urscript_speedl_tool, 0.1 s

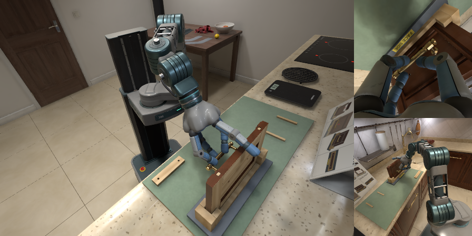R 81 418 340, 40 82 -40, 58 -57 -58, 122, tips 0 -23 162, 22 0 157, 0 118 142, -28 0 158. Base. Camera 1500, -6 63 77, 100 9 0

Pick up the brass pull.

speedl(in_tool([-0.003, 0.019, 0.043, 0.00, 0.00, 0.00]), a=5)
rq_move(84)
set_thumb([0.000, 0.000, 0.000])
set_index([0.000, 0.000, 0.000])
set_middle([0.000, 0.000, 0.000])
set_ring([0.000, 0.000, 0.000])
set_base([0.000, 0.000, 0.00])
